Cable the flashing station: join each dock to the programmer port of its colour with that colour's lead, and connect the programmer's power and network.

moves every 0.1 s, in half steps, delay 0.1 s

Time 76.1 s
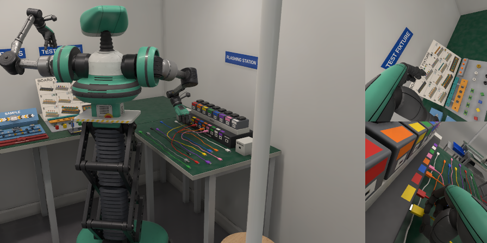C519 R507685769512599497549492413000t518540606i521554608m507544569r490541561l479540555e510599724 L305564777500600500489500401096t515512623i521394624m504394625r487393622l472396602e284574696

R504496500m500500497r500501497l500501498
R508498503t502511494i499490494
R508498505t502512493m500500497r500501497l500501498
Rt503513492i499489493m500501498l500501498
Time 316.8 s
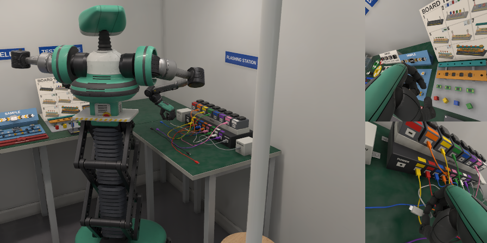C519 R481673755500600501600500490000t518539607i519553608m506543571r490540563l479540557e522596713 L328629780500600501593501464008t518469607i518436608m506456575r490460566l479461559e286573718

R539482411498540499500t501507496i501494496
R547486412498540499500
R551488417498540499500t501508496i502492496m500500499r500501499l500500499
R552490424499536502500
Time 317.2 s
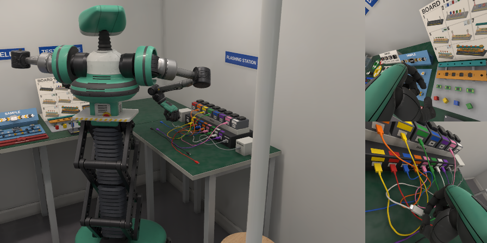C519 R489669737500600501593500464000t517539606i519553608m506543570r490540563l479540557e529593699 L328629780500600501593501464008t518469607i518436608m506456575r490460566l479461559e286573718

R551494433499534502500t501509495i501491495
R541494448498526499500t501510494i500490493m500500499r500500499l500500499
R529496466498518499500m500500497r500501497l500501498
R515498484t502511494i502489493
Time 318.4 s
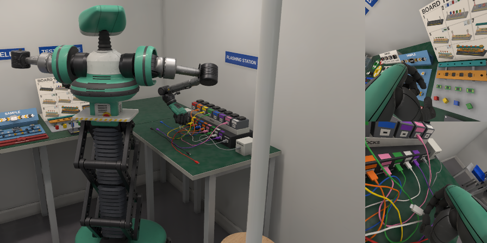C519 R500669721500600500580500440000t517540606i519553609m506544563r490543557l478542551e534587684 L328629780500600501593501464008t518469607i518436608m506456575r490460566l479461559e286573718

R523526439500524500500
R524528432500526500500
R527526429500528500500
R527524432500528500500
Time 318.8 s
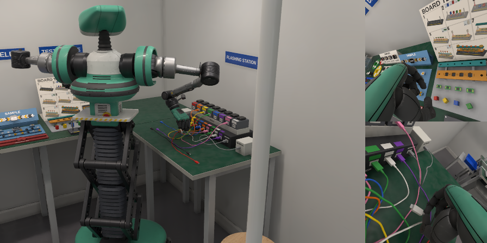C519 R505675707500600500566500425000t517540606i519553609m506544563r490543557l478542551e535583676 L328629780500600501593501464008t518469607i518436608m506456575r490460566l479461559e286573718

R531518434500526500500
R533514438500524500500
R533512438499522502500
R533510438499522502500
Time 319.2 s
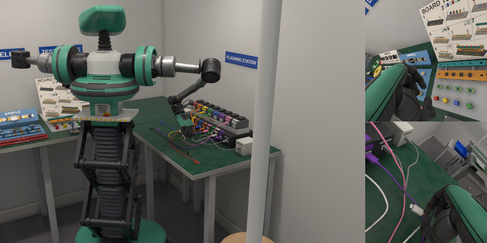C519 R511678694500600500552500415000t517540606i519553609m506544563r490543557l478542551e535576667 L328629780500600501593501464008t518469607i518436608m506456575r490460566l479461559e286573718

R535508439500520500500e494466453
R537506443500518500500e492468454
R538502448500514500500e489470457
R539498451500510500500e489466462
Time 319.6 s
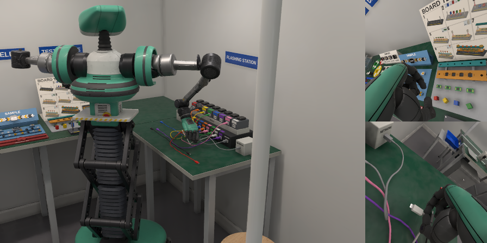C519 R517680683500600501542501409000t517540606i519553609m506544563r490543557l478542551e534570658 L328629780500600501593501464008t518469607i518436608m506456575r490460566l479461559e286573718

R540496452500508500500e487468465
R541496455498508499500e488468466
R542492461498506499500e486474470
R544486469500504500500
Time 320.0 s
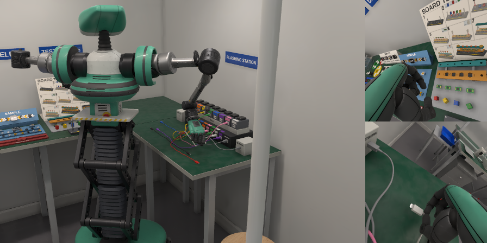C519 R527679673500600500536500407000t517540606i519553609m506544563r490543557l478542551e531564651 L328629780500600501593501464008t518469607i518436608m506456575r490460566l479461559e286573718

R549476484500500500500
R552466500500496500500
R552458519500492500500
R550456533501490498500
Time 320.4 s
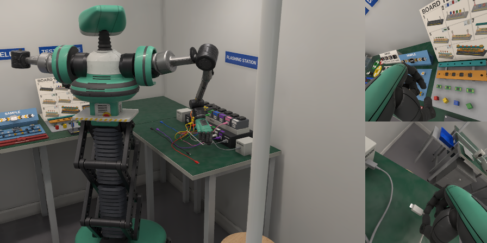C519 R535674671500600500537500407000t517540606i519553609m506544563r490543557l478542551e528558646 L328629780500600501593501464008t518469607i518436608m506456575r490460566l479461559e286573718

R546458546500488496500
R544462554502488494500
R540466564503488495500e505512503
R539470565503488495500
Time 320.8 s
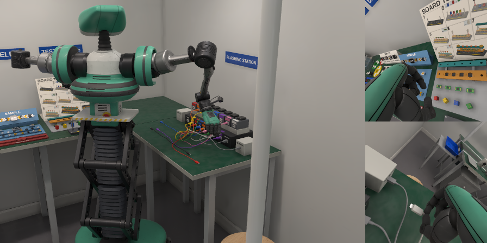C519 R545665681503600501545500411000t517540606i519553609m506544563r490543557l478542551e528558646 L328629780500600501593501464008t518469607i518436608m506456575r490460566l479461559e286573718

R538478563503488495500
R541490555503490495500
R540500545
R536508533501498498500
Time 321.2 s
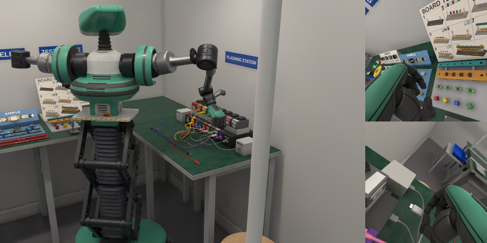C519 R553662693505600503551500414000t517540606i519553609m506544563r490543557l478542551e530561650 L328629780500600501593501464008t518469607i518436608m506456575r490460566l479461559e286573718

R527512520
R520510513
hold
hold
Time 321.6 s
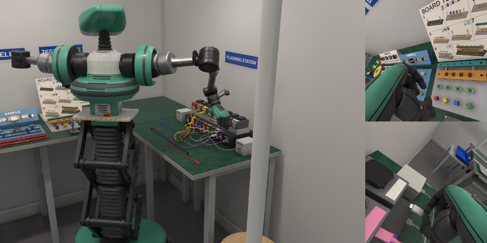C519 R559664697506600504551500414000t517540606i519553609m506544563r490543557l478542551e532563653 L328629780500600501593501464008t518469607i518436608m506456575r490460566l479461559e286573718

hold
hold
R506500502498500503500
R509500504495502508500
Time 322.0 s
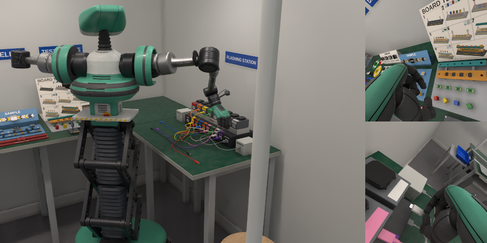C519 R559664697505600503551500414000t517540606i519553609m506544563r490543557l478542551e532564653 L328629780500600501593501464008t518469607i518436608m506456575r490460566l479461559e286573718

R513500509491504511500
R513500509491504511500
R513500509495502508500
R512498508497502505500
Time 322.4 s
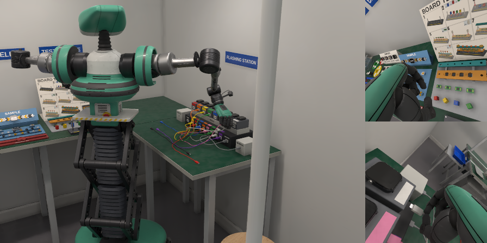C519 R561664698498600498550499413000t517540606i519553609m506544563r490543557l478542551e533566656 L328629780500600501593501464008t518469607i518436608m506456575r490460566l479461559e286573718

R510498507
R510500507
R508500505
R508500505
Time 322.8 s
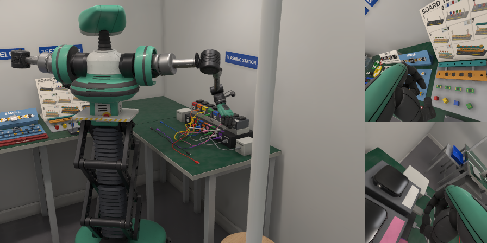C519 R563664699497600497549499413000t517540606i519553609m506544563r490543557l478542551e533567657 L328629780500600501593501464008t518469607i518436608m506456575r490460566l479461559e286573718

R510498507t502513492i503487491m500501499r499500499
R513498509t503515490i503485489
R513500509t504518488i504483487
R511500509t504520487i504481485
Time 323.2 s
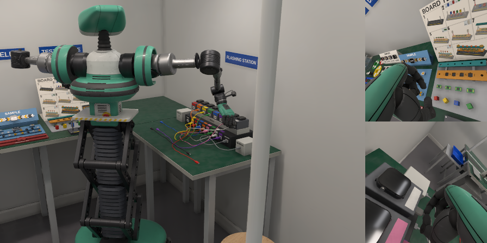C519 R564664700497600497549499413000t516540606i519553609m506545563r490543556l478542551e534568658 L328629780500600501593501464008t518469607i518436608m506456575r490460566l479461559e286573718

Rt505522485i505479483
Rt506523482i506477480
Rt506523482
R507500504
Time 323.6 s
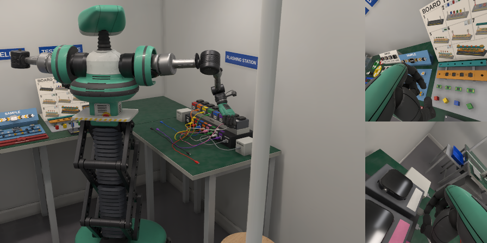C519 R565664700497600497549499413000t516540606i519554609m506545562r489543556l478542551e534568658 L328629780500600501593501464008t518469607i518436608m506456575r490460566l479461559e286573718

Ri506477481
Rt504517488i504484486m500500502r500499502l501500501
Rt502502498i501497495m500498506r501498506l501497503
Rt501492500i499508498m500497508l501498507
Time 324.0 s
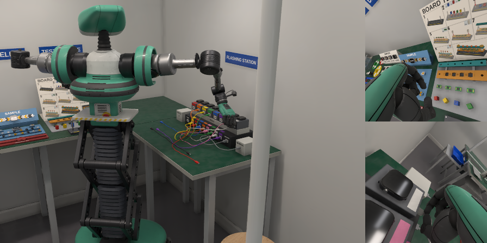C519 R565664700497600497549499413000t516540606i519554609m506545564r490542557l478541552e534568658 L328629780500600501593501464008t518469607i518436608m506456575r490460566l479461559e286573718

Rt502490502i499509499m500499508
Rt502490501i499510500r500500502l500500504
Rt501493500i499504500m500501503r500500502
Rt500499499m500500502l500500501
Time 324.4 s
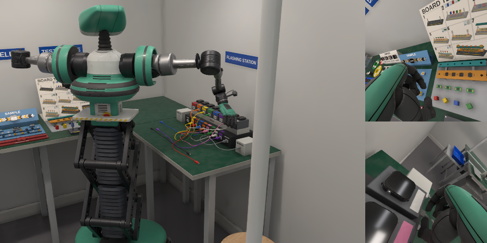C519 R566664701497600497549499413008t518531607i518564607m506543572r490541562l478539558e534568659 L329629780499600501593501464008t518469607i518436608m506456575r490460566l479461559e286573718

Ri500499501r500500502
R497500498t500502500r500500502
R497500498i500499500l501500501
R497500498r500500502
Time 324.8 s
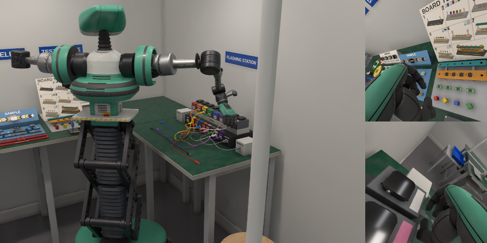C519 R565664701497600497549499413007t518531606i518563608m506543574r490541565l479539559e534568658 L328629780500600501593501464008t518469607i518436608m506456575r490460566l479461559e286573718

hold
R497496498
R495490497
R485480490500496500500
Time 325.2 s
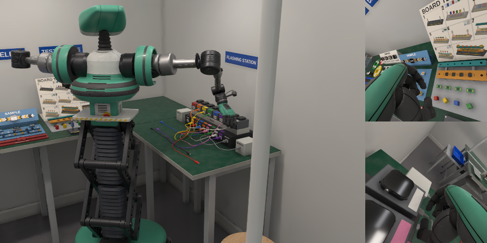C519 R564663700497600497549499413007t518531606i518563608m506543574r491540566l479539560e533567658 L328629780500600501593501464008t518469607i518436608m506456575r490460566l479461559e286573718

R473474487500492500500
R454470487500484500500e486476462
R437470495502478501500e486480467
R424478518502472501500e493492481
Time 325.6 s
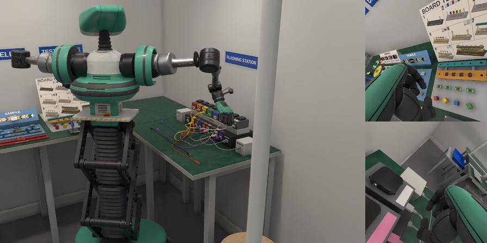C519 R556658698497600497558499418007t518531606i518563608m506543574r491540566l479539560e531563652 L328629780500600501593501464008t518469607i518436608m506456575r490460566l479461559e286573718

R420486546500468500500
R420496572500464500500
R423500586500464500500
R422502592502466501500
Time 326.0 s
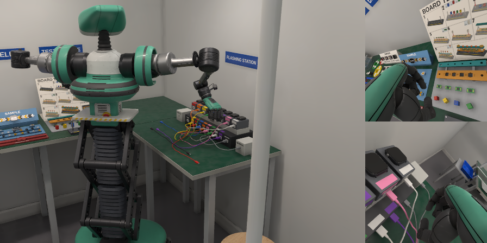C519 R542656709498600497573499432007t518531606i518563608m506543574r491540566l479539560e533567657 L328629780500600501593501464008t518469607i518436608m506456575r490460566l479461559e286573718

R422504592502466501500
R423506590502466501500
R423508590502466501500
R423508590502466501500
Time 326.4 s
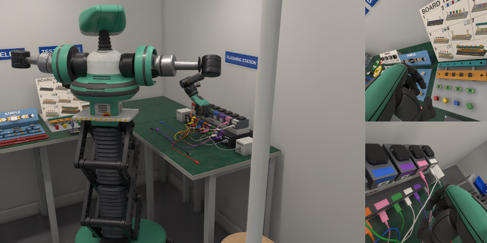C519 R524657730498600497589500454007t518531606i518563608m506543574r491540566l479539560e536577673 L328629780500600501593501464008t518469607i518436608m506456575r490460566l479461559e286573718

R423510593503466499500
R423510593503466499500
R422510592503464499500
R423508590503464499500e470540588
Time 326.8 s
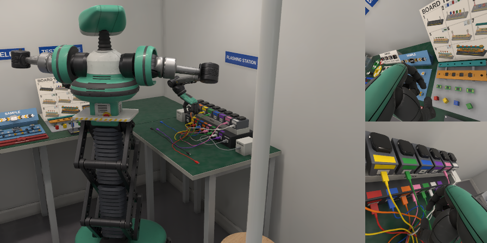C519 R509659749499600498597500477007t518531606i518563608m506543574r491540566l479539560e533589691 L328629780499600501593501464008t518469607i518436608m506456575r490460566l479461559e286573718

R423508590503466499500
R423508590500466500500
R423512590500466500500
R424516589502466501500
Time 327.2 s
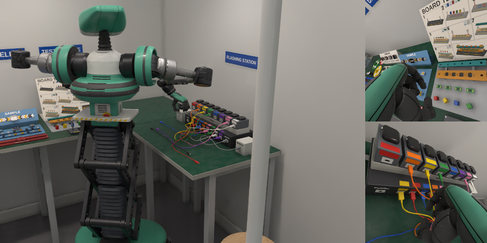C519 R495661765500600498600500498007t518531606i518563608m506543574r491540566l479539560e524596708 L328629780500600501593501464008t518469607i518436608m506456575r490460566l479461559e286573718

R426522588504466500500e448508573
R429534585504464500500e447504568
R434544581503464499500
R442558567502466501500
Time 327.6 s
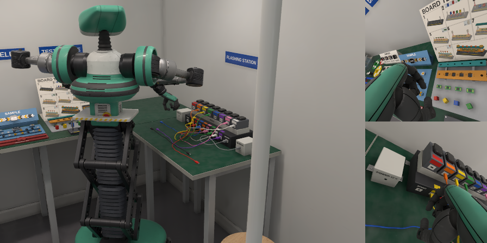C519 R480666783500600499598500522007t518531606i518563608m506543574r491540566l479539560e513598723 L328629780499600501593501464008t518469607i518436608m506456575r490460566l479461559e286573718

R455566554502466501500
R470568535502468501500
R484562521503472502500
R496550507503478502500
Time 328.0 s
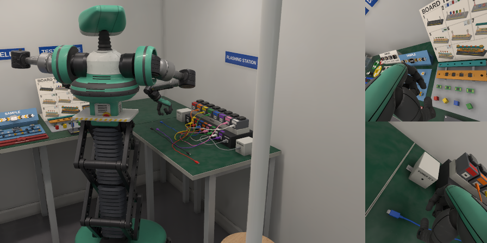C519 R471680794500600499589500546007t518531606i518563608m506543574r491540566l479539560e506603727 L328629780500600501593501464008t518469607i518436608m506456575r490460566l479461559e286573718

R500536500502486501500
R501516498
R501506498500498500500
hold
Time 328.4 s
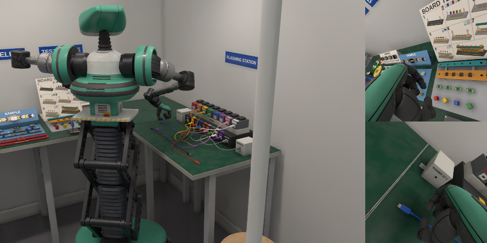C519 R471685794500600500586500551007t518531606i518563608m506543574r491540566l479539560e506604726 L328629780500600501593501464008t518469607i518436608m506456575r490460566l479461559e286573718

hold
R496508507
R493518515
R490530520
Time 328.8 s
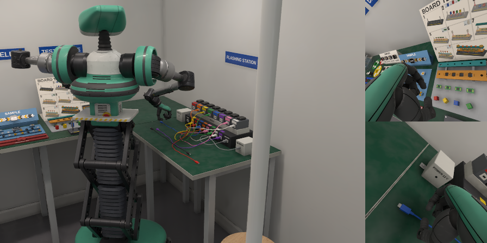C519 R471686795500600500586500552007t518531606i518563608m506543574r491540566l479539560e504605727 L328629780500600501593501464008t518469607i518436608m506456575r490460566l479461559e286573718

R491534518
R493528510
R498518503
hold
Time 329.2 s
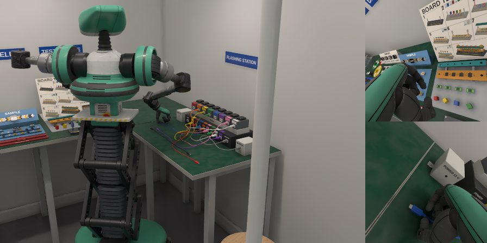C519 R469693798500600500586500552007t518531606i518563607m506543574r491540566l479539560e500607729 L328629780500600501593501464008t518469607i518436608m506456575r490460566l479461559e286573718

R500504500502498501500
hold
Rt500502499i500498500m500500499r500500499l500500499
Rt500506497i501494498m500500497r500500497l500500497
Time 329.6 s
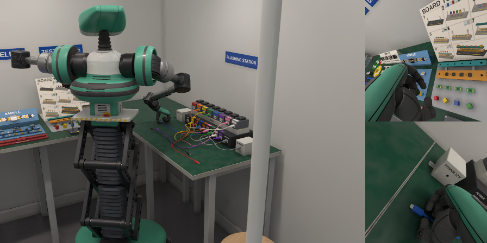C519 R469693798500600501585500552006t518531606i518563607m506543574r491540566l479539560e500607729 L328629780500600501593501464008t518469607i518436608m506456575r490460566l479461559e286573718

Rt501514494i502488494
Rt502520489i504482489m500500497r500500497l500500497
Rt503518490i504484491m500500497r499500497l500500498
Rt502517490m500500497l501500498
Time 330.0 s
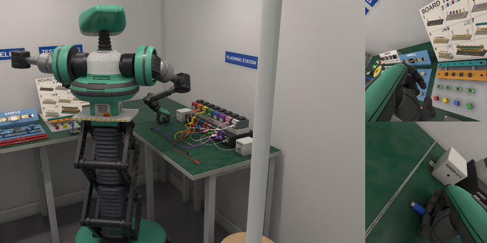C519 R469693798500600500585500552000t518540603i519556604m507543570r490540562l479539556e500608729 L328629780500600501593501464008t518469607i518436608m506456575r490460566l479461559e286573718

Rt502517489i503484491m500500497r500500497l501501498
Rt503518488i504483489m500500497l501501498
Rt503518487i504481488m500500497r500501497l500500498
Rt503519487m500500497l500500498
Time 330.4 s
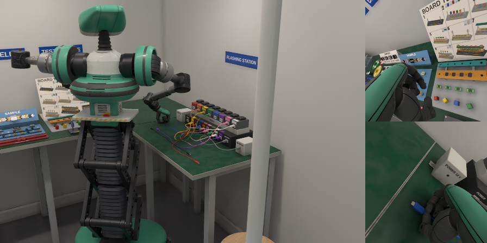C519 R469693798500600501585500552000t518542604i519556606m507543566r490540560l479540554e500607729 L328629780500600501593501464008t518469607i518436608m506456575r490460566l479461559e286573718

hold
Rt503520486i505480486m500501498r500501498l500501498
hold
hold
Rm500501500r499501499l500501500
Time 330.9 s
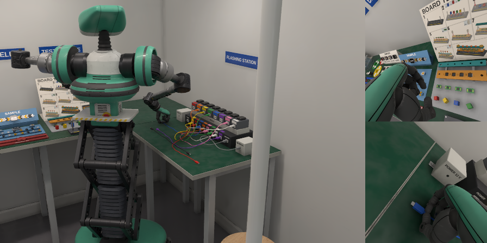C519 R469693798500600501585500552000t518541605i519555607m507544563r490542557l478541551e500607729 L328629780500600501593501464008t518469607i518436608m506456575r490460566l479461559e286573718

R501502498
R501498498
R501488498498502499500
R500468500500508500500
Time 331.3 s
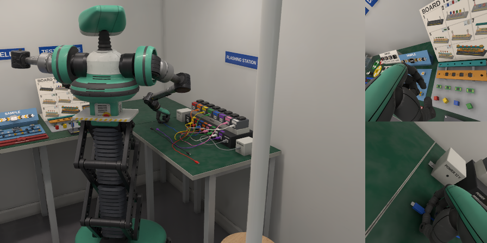C519 R469692798500600500585500552000t518541605i519555607m507545563r490542556l478542551e501607729 L328629780500600501593501464008t518469607i518436608m506456575r490460566l479461559e286573718

R501450498500516500500
R508432491500526500500t503521485i505479485
R515424481501534498500
R528426468503538499500
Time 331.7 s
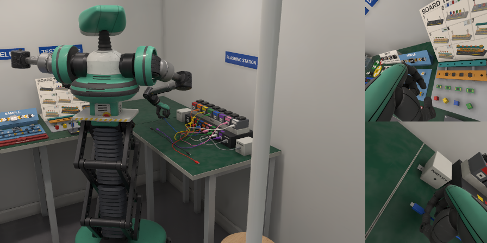C519 R471680796500600501593499537000t518541606i519555608m507545563r490542556l478542551e503603729 L328629780500600501593501464008t518469607i518436608m506456575r490460566l479461559e286573718

R540432457503540499500
R548438448500542500500t504522483i505478483e542470479
R554442442500542500500e543464478
R556450439500542500500e545458474
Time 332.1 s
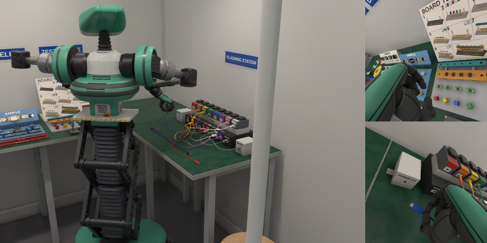C519 R479667787501600503600499510000t518541606i519555608m507545563r490542556l478542551e511597725 L328629780500600501593501464008t518469607i518436608m506456575r490460566l479461559e286573718

R558460435501542498500e545464467
R562472433501542498500
R565482428500542500500
R567488426500542500500
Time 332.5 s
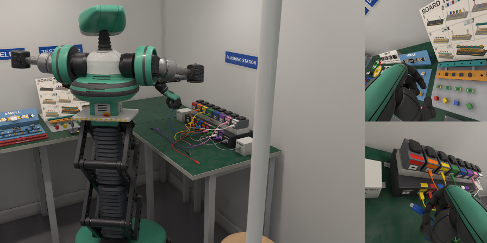C519 R492660773502600504598499481000t518541606i519555608m507545563r490542556l478542551e521592716 L328629780500600501593501464008t518469607i518436608m506456575r490460566l479461559e286573718

R567488426500542500500
R567490426500542500500
R567490426500542500500
R565492428500542500500
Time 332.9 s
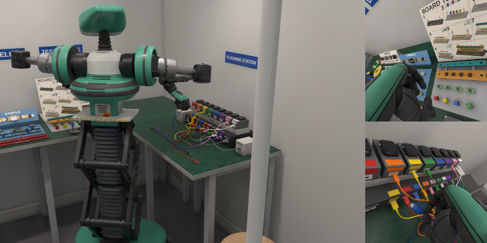C519 R505658758503600504588499453000t518541606i519555608m507545563r490542556l478542551e529589703 L328629780500600501593501464008t518469607i518436608m506456575r490460566l479461559e286573718

R567490429501542498500
R565492428501542498500
R565494428500542500500
R566496431502540501500
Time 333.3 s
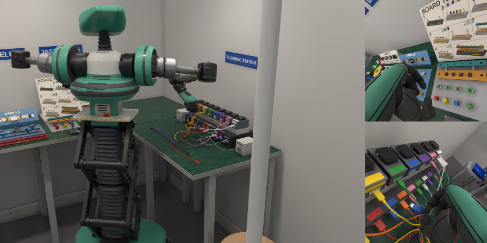C519 R518657743505600504571500429000t518541606i519555608m507545563r490542556l478542551e534584689 L328629780500600501593501464008t518469607i518436608m506456575r490460566l479461559e286573718

R564500437502538501500
R559510452501530498500
R555520474500522500500
R548530495500512500500
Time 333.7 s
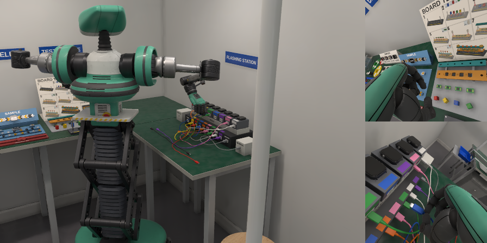C519 R532659733505600504552501415000t518541606i519555608m507545563r490542556l478542551e536580679 L328629780500600501593501464008t518469607i518436608m506456575r490460566l479461559e286573718

R538532511
R526526515
R517516511
R508506505
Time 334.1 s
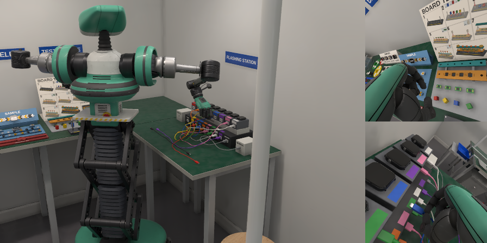C519 R537664735505600504552501415000t518541606i519555608m507545563r490542556l478542551e535582681 L328629780500600501593501464008t518469607i518436608m506456575r490460566l479461559e286573718

R502502501
hold
hold
R502498504495500497500
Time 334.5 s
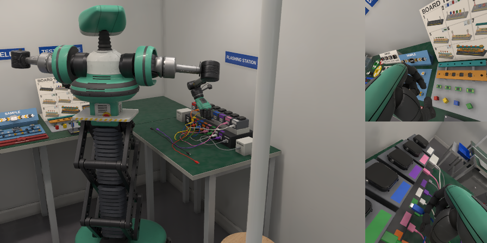C519 R537664735506600504552501415000t518541606i519555608m507545563r490542556l478542551e535582681 L328629780500600501593501464008t518469607i518436608m506456575r490460566l479461559e286573718

R505498508491498496500
R507498512491498496500
R510500511492498497500
R511500509
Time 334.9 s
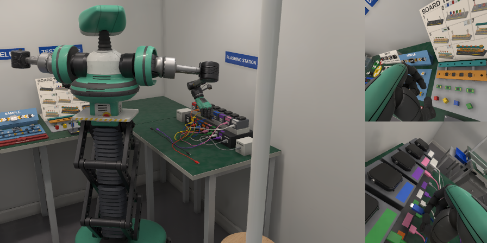C519 R539664737508600498553494415000t518541606i519555608m507545563r490542556l478542551e535584685 L328629780500600501593501464008t518469607i518436608m506456575r490460566l479461559e286573718

R513500506
R511498505
R508498505
R509500508
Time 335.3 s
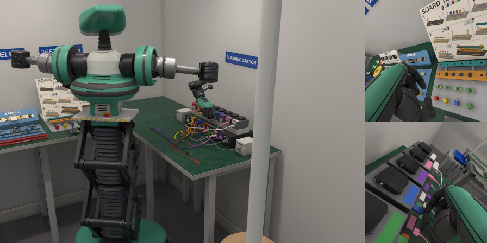C519 R541664738508600498553494415000t518541606i519555608m507545563r490542556l478542551e534584686 L328629780500600501593501464008t518469607i518436608m506456575r490460566l479461559e286573718

R511500509
R511500509
R512498508
hold
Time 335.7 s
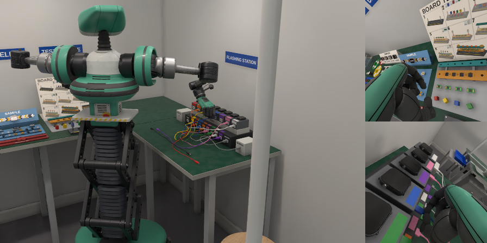C519 R541664739508600498553494415000t517541606i519555608m507545563r490542556l478542551e534585686 L328629780500600501593501464008t518469607i518436608m506456575r490460566l479461559e286573718

R507500504
hold
hold
hold
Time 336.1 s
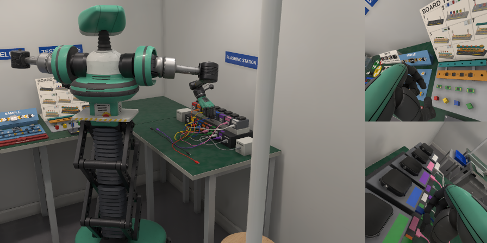C519 R542664739508600498553494415000t517541606i519555608m507545563r490542556l478542551e534585686 L328629780500600501593501464008t518469607i518436608m506456575r490460566l479461559e286573718

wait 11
Rt504522483i505478483r500501500
Rt503514490i504485489m500499503r500500502l500500501
Rt501500497i501498496m500498507r500498507l501498505
Rt500491501i499507499m500499506r500498508
Rt500489502i499508500l501498506
